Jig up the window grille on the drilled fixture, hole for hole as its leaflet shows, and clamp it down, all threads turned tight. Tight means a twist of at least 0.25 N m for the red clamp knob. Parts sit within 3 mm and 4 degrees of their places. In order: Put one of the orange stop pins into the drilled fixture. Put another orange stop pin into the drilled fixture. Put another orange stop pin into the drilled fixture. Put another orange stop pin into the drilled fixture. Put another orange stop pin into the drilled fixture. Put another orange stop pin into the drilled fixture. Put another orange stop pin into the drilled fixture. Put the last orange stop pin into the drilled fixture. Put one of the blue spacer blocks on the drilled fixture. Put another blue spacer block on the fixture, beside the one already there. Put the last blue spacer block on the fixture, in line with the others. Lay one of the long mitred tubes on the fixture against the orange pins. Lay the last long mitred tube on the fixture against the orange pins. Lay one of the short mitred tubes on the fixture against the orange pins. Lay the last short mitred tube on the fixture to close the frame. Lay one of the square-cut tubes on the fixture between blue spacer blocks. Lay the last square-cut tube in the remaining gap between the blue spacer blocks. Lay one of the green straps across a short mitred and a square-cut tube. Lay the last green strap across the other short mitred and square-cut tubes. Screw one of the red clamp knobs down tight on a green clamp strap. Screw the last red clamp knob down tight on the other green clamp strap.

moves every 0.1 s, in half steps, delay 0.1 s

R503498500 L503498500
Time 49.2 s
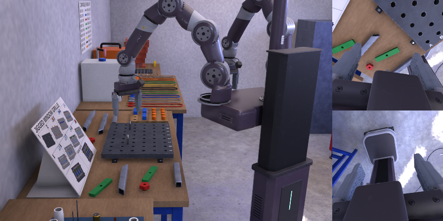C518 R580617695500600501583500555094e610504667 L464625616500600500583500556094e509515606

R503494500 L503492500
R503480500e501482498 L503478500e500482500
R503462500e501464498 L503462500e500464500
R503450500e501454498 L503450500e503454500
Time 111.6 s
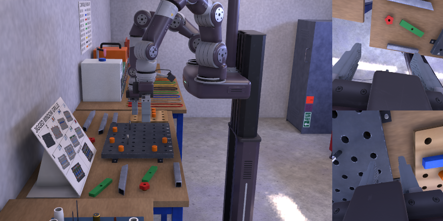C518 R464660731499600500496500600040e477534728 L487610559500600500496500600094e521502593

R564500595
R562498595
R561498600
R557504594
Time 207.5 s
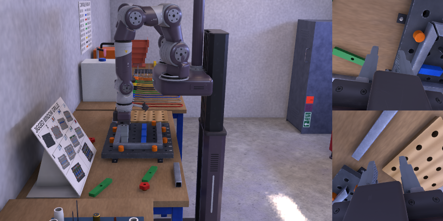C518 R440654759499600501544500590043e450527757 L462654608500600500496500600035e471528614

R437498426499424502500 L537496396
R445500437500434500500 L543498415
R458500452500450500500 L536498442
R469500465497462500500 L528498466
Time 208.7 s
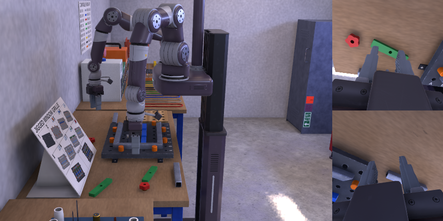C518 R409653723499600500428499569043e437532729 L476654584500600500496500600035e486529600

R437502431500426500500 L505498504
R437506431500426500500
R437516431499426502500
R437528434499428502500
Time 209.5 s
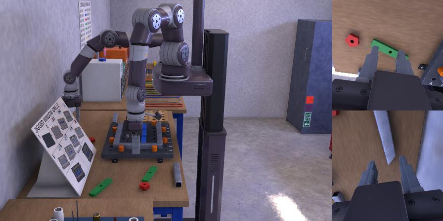C518 R385664696501600500402501481043e434558713 L476654584500600500496500600035e486529600

R499518502
R500504503500500503500
hold
hold
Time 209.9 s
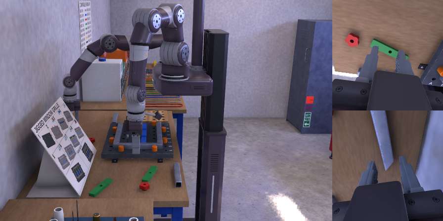C518 R385667696500600500402500480043e433563713 L476654584500600500496500600035e486529600

hold
hold
hold
R502498504
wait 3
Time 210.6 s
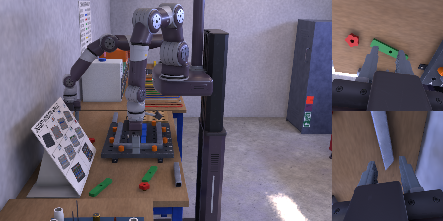C518 R385667696499600500402499480043e433563713 L476654584500600500496500600035e486529600

R505500486
R511502466
R516510442
R518520429
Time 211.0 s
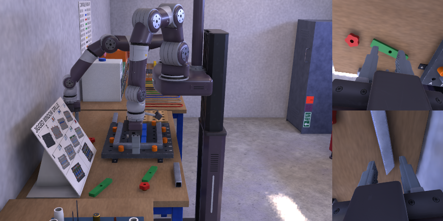C518 R386668691499600500402499480043e434564711 L476654584500600500496500600035e486529600

R514532443 L500498503
R508540469
R504538491
R503532500
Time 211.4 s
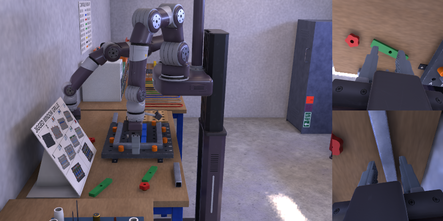C518 R388676681500600501402500480043e437573704 L476654584500600500496500600035e486529600

R502526501
R502520501
R502510501
R502502501
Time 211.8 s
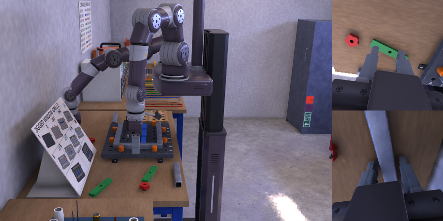C518 R388681681500600500402500480043e438581704 L476654584500600500496500600035e486529600

hold
hold
R500498503499500502460
R502498501499500502460
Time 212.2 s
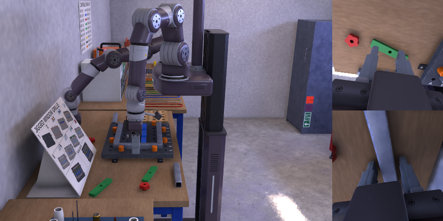C518 R388681681499600500402499480035e438581704 L476654584500600500496500600035e486529600

R503498502500500500465
hold
hold
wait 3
R503480502
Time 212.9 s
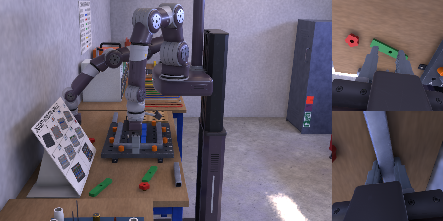C518 R388681681499600500402499480025e438581704 L476654584500600500496500600035e486529600

R508460503500496500500
R523432509500488500500
R549412518500478500500
R571416528500466500500
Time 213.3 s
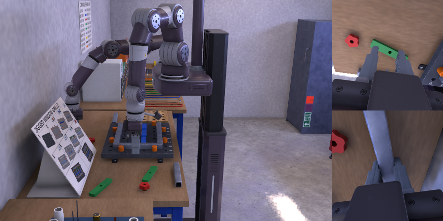C518 R392672682499600500403499474025e437569704 L476654584500600500496500600035e486529600

R590432536501456498500
R602454540500452497500
R605466543500450497500
R607476544501448498500
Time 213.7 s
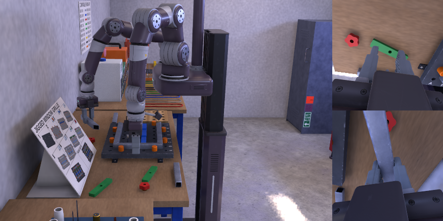C518 R411660689498600499417498444025e440543704 L476654584500600500496500600035e486529600

R608482542501448498500
R610488544501448498500
R610492544501448498500
R608496542501448498500
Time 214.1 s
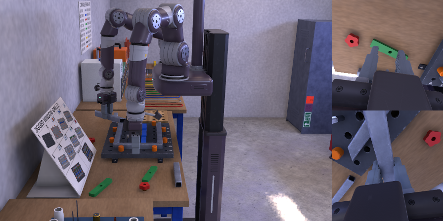C518 R436657700498600499449498414025e445531706 L476654584500600500496500600035e486529600

R610498544501448498500
R610500544501448498500
R608502542501448498500
R594512537501454498500
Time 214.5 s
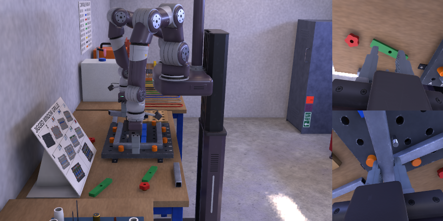C518 R458658709498600500485499401025e447533704 L476654584500600500496500600035e486529600

R576524531500464497500
R546528519500480497500
R521524508500492497500
R508512503
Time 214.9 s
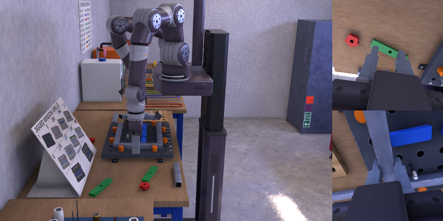C518 R469663713499600500503500400025e445541702 L476654584500600500496500600035e486529600

hold
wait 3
R502498501
hold
hold
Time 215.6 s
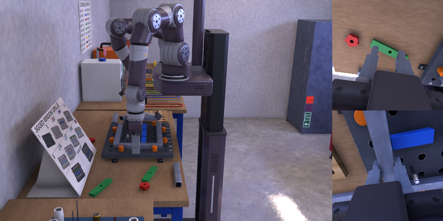C518 R469665713500600500503500400025e445543702 L476654584500600500496500600035e486529600

hold
R502500501
R502502501
R500506503500498500500
R500506503
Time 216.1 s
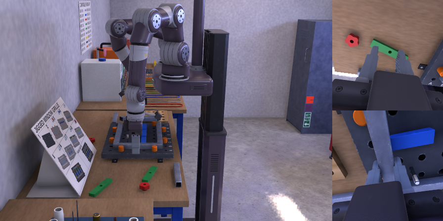C518 R469666713500600500503500400025e445544702 L476654584500600500496500600035e486529600

R502506501
R502508501
R503508502
R503506502
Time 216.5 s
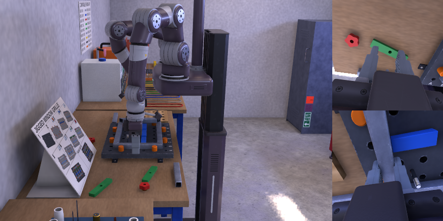C518 R469668713500600500504500400025e444547702 L476654584500600500496500600035e486529600

R502506501
R502506501
R500506503
R500508503
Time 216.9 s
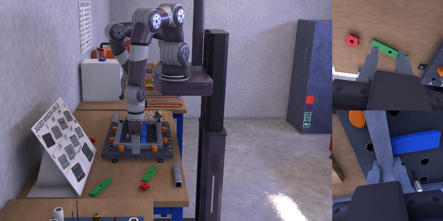C518 R469670713500600500504500400025e444549701 L476654584500600500496500600035e486529600

R502508501
R503506502
R503506502
R502506501
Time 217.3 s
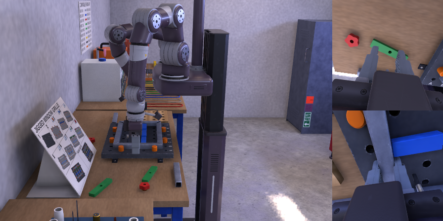C518 R469673713500600500504500400025e443552701 L476654584500600500496500600035e486529600

R502504501
hold
R503498502500500500500 L503498502
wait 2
R500500503500500500510
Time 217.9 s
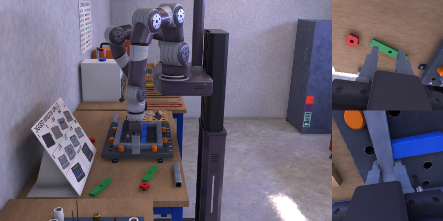C518 R469673713499600500504500400025e443553701 L476654584500600500496500600035e486529600

hold
hold
R503500502
R503490502 L508498503500494500508
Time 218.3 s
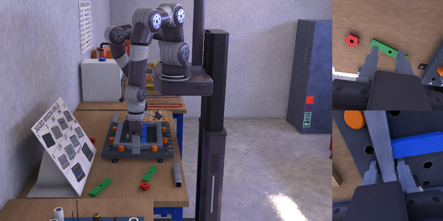C518 R469673713499600500504500400035e443553701 L476654584500600500496500600035e486529600

R502474501 L515498506500484500500
R500448507500506500500 L531498513500468500500
R497422518500514500500 L551496518500450500500
R492416538500530500500 L563496522500436500500e544494508
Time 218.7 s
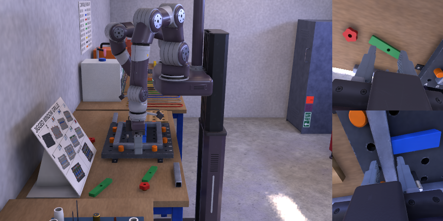C518 R469666714499600500501500400035e444542704 L480654586500600500479500598043e489528599

R485432564500552500500 L568498525500430500500e552500524
R481456583500570500500 L567498527498428499500e550498520
R482476589500574500500e493478574 L567498527498428499500e542494496
R483488587502574501500 L567500524500428500500
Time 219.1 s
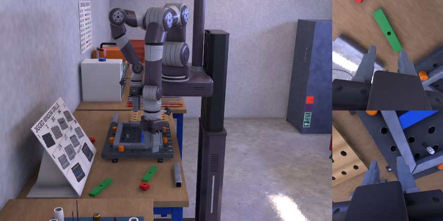C518 R466653725499600499468499405035e443531722 L493654590500600500438500579043e498528603

R486494587500576500500e521484630 L567506520500428500500e541500461
R492498588500576500500e533486621 L568512523500428500500e546508452
R496498586501574498500e530490604 L568524525502428501500e554522470
R499498586503574500500 L559538521501436498500
